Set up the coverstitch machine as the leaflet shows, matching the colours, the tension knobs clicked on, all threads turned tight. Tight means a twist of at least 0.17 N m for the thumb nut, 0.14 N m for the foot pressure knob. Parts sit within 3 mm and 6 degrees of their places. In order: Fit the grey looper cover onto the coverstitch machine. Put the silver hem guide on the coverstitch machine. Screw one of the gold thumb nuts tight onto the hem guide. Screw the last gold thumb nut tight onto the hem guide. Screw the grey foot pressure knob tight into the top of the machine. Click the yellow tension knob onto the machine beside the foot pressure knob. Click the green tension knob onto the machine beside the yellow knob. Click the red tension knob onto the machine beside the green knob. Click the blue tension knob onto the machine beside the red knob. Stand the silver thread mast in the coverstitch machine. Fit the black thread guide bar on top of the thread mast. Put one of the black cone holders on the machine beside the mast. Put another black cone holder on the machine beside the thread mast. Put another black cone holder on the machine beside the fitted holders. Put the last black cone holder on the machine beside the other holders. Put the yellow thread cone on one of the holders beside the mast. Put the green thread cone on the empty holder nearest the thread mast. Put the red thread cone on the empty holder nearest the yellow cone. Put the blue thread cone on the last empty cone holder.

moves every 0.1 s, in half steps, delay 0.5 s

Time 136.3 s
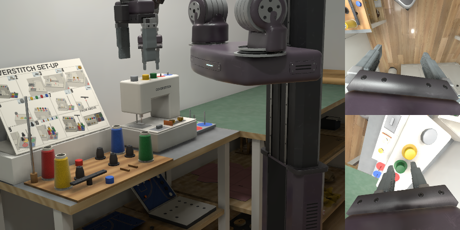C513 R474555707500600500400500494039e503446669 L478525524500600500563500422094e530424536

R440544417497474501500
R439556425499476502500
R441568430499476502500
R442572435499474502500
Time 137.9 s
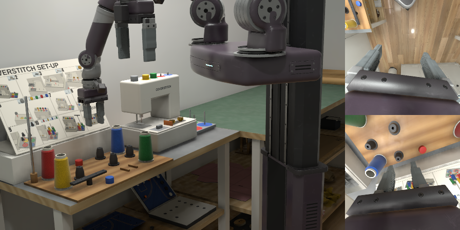C513 R425600647501600500428501430039e461484642 L478525523500600500563500422094e530424536

R496526494
hold
hold
hold
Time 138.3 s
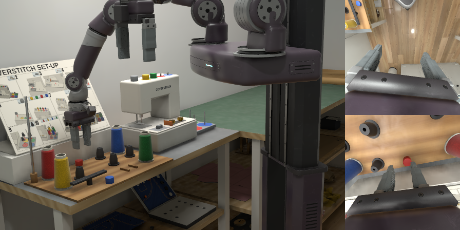C513 R416616637501600500438501422039e456502636 L477526523500600500563500422094e530424536

hold
R501498498
R500498500
R500498500
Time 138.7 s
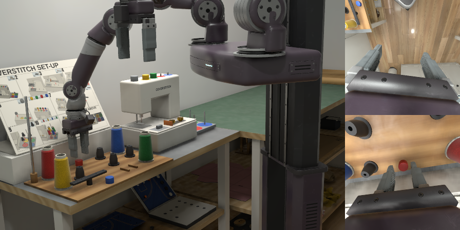C513 R415620636500600500438500421039e456506636 L478525523500600500563500422094e530424536

hold
hold
R503510499
R503522499
R503528499502500501500
